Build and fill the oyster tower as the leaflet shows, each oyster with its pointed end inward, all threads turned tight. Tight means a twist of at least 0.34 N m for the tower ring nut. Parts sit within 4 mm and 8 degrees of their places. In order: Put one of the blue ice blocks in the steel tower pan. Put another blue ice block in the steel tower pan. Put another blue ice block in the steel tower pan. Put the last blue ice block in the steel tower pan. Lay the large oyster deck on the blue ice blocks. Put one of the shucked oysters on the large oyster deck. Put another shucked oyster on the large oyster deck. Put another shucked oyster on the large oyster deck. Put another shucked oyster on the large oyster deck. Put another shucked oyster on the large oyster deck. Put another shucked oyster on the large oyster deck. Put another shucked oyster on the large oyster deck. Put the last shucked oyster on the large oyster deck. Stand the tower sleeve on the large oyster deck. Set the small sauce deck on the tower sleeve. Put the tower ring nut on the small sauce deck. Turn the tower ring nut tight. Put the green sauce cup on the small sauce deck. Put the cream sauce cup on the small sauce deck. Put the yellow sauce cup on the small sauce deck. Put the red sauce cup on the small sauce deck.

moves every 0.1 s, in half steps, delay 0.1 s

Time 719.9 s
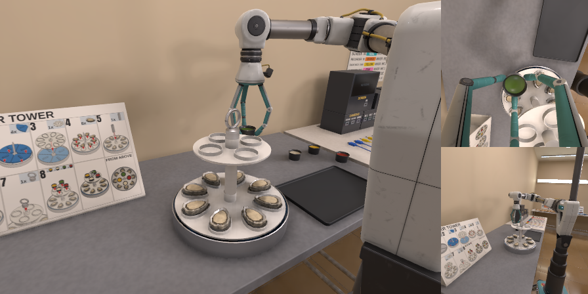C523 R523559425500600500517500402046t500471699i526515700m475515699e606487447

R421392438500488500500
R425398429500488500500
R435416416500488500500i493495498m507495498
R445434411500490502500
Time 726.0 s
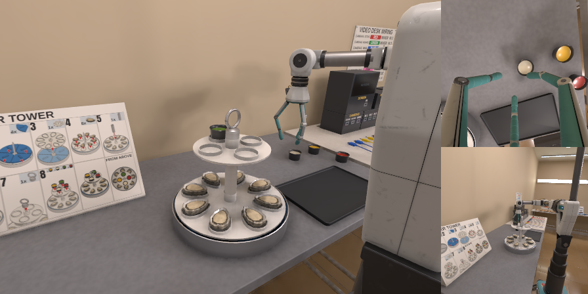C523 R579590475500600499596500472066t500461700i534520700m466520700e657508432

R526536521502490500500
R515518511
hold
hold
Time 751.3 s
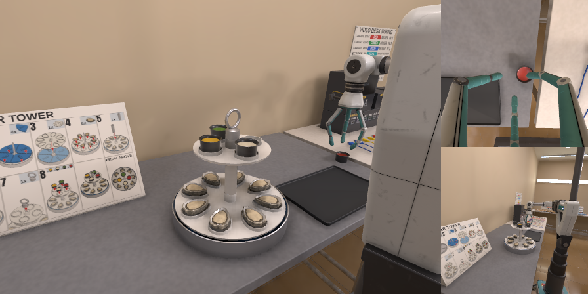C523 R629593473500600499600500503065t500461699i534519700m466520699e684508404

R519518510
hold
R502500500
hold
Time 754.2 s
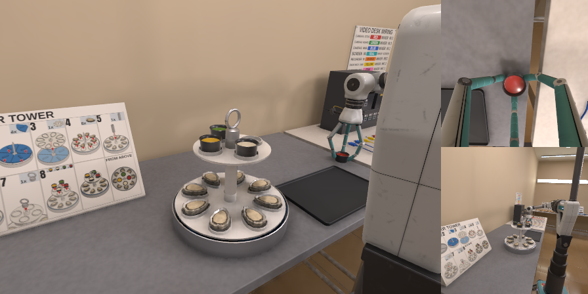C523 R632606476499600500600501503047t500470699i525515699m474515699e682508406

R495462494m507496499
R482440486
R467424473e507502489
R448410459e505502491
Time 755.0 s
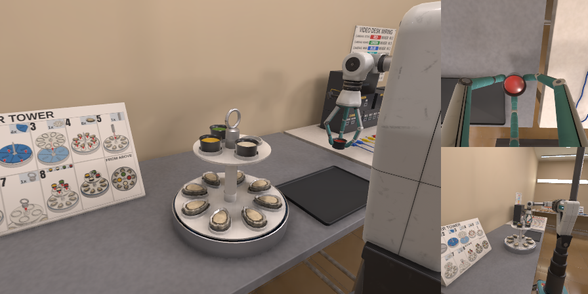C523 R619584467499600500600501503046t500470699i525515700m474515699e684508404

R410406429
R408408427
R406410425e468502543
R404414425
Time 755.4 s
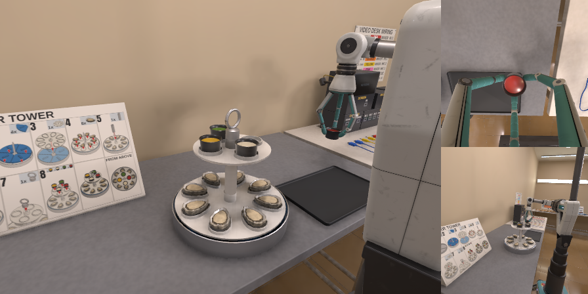C523 R605570456499600500600501503046t500470699i525515700m474515699e680507409

R404418423
R402420423
R402422421
R399426420
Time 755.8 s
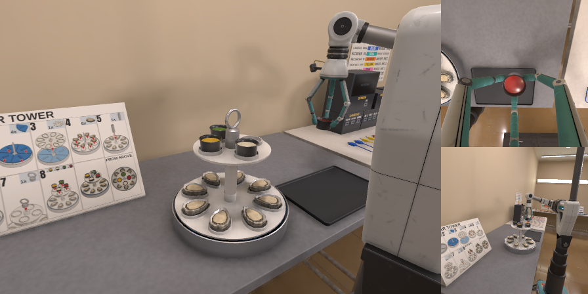C523 R590558445499600500600501503046t500470699i525515700m474515699e672507419

R397430420t500504500i493495498m508497499
R395432418
R395436416
R393440414
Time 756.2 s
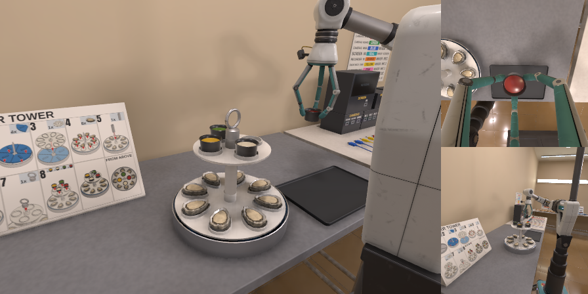C523 R575548433499600500600501503046t500470700i526514700m475515700e658505431

R391444414e380470568
R391450414e373462561
R389454413
R389460411
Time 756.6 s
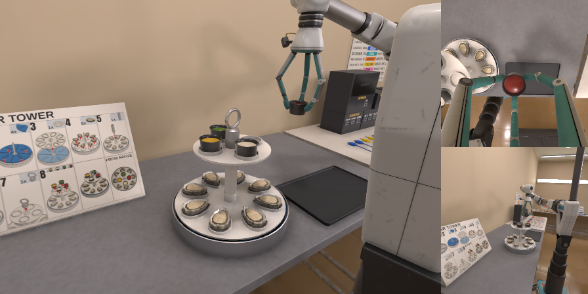C523 R558540420500600500600500503046t500470700i526514700m475515700e637499442

R387466411i492497498m506496498e361450534
R386476409e366446524
R386486409500500500500e365446514
R391502412e368462507
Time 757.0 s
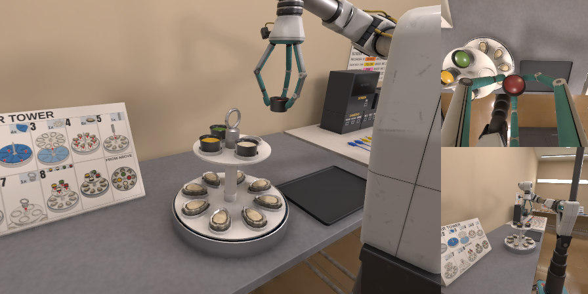C523 R540536406500600500600500504046t500470700i525514699m474514699e613491447

R399518420e378480502
R423532437e414494501
R449536457e444508500
R473528475e476514502
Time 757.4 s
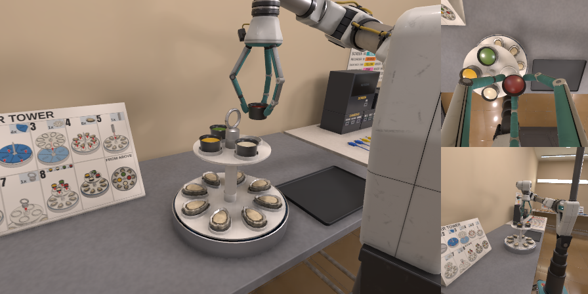C523 R527540396500600500600500503046t500470700i525514699m474514699e596488447

R489518487e496510502
Re504506502
hold
hold
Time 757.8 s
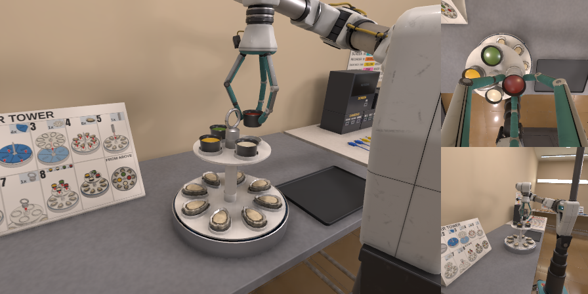C523 R525543395500600500600500504046t500470700i525514699m474514699e594489447

hold
hold
Ri494496498m508497498
R502498496
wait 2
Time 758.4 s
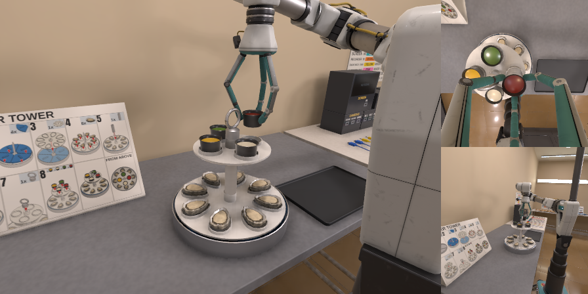C523 R526543395500600500600500504046t500470700i526514699m475515699e594489447

hold
R502514496498500502500
R502530498496500504500
R502546498
R500556498
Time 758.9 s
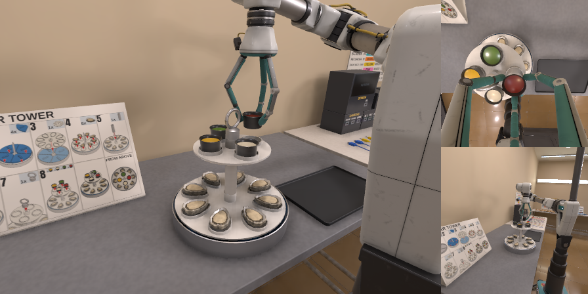C523 R526546395499600498600501504046t500470700i526514699m475515699e596491448

R500552498
R500544496t500504499i494498499m505497499
R500528496t500501500i498499500m502499500
Rt500499500i501500500m499500500
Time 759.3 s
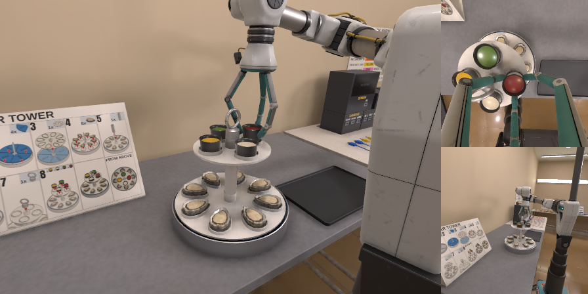C523 R526554395498600498600502504047t500470699i526514699m475515699e597495448

Rt500498500i501500500m499501500
Rt500498500i502501500m498501500
Rt500497500i502501500m498501500
Rt500495500i505503500m495503500
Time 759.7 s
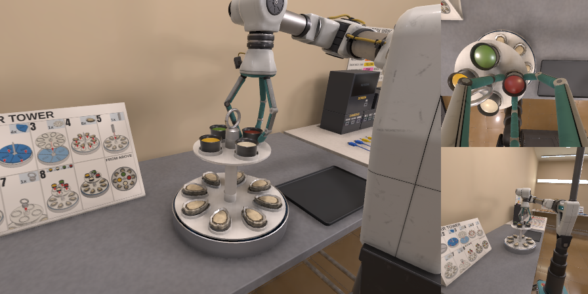C523 R526555395498600498600502504051t500468700i528515700m473516700e597496449

Ri504503500
hold
hold
hold
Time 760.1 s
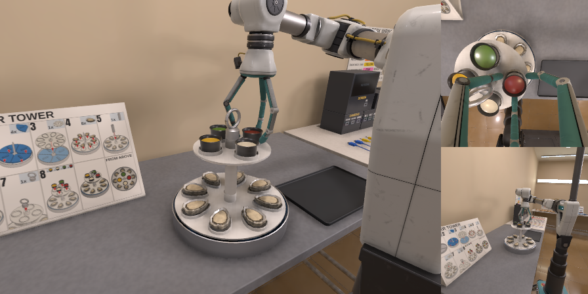C523 R526555395498600498600502504061t500463700i532518699m468519699e597496449

hold
R500482498
R502464500
R505448508
R512440521
R525436550
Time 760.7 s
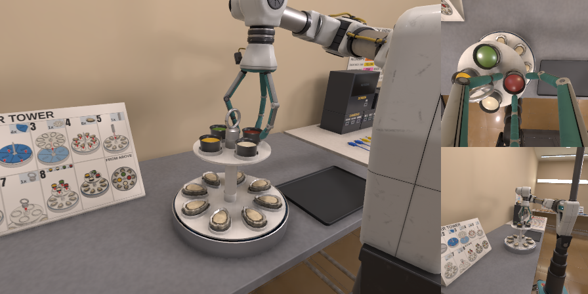C523 R526550396498600498600502503061t500463700i532518699m468519699e598493448

R538434581502500498500
R551438607e600496494
R559442623e605498489
R561448625504500498500
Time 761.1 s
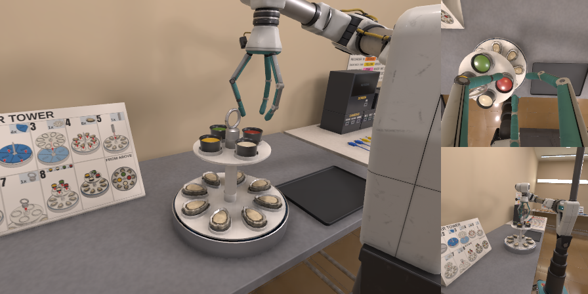C523 R532541408498600498600502503061t500463700i532518699m468519699e611492448

R558454619e587494483
R546464596e571492485
R533472571502500498500e549490487
R520482542e531492491
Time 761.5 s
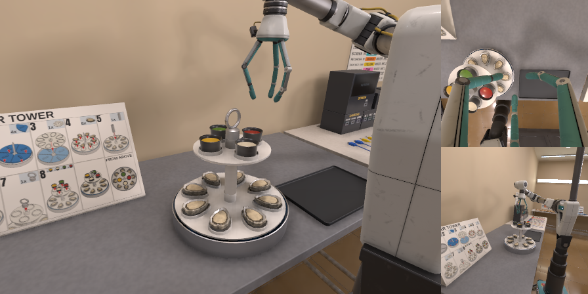C523 R540534426499600499600501504061t500463700i532518699m468519699e622491446

R510490521e518496494
Re510500497
hold
hold
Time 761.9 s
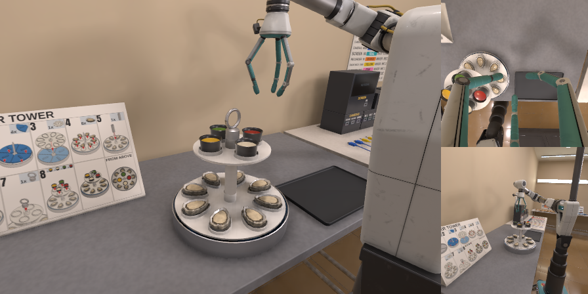C523 R542533431500600499600500504061t500463700i532518699m468519699e624490445

hold
hold
hold
hold
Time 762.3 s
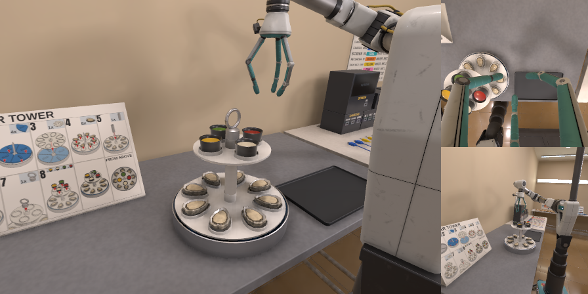C523 R542533431500600499600500504061t500463700i532518699m468519699e624490445

hold
hold
hold
hold
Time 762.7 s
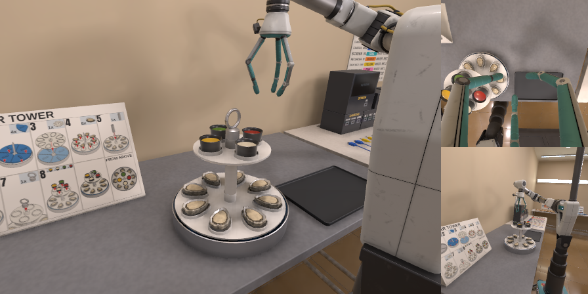C523 R542533431500600499600500504061t500463700i532518699m468519699e623490445

done
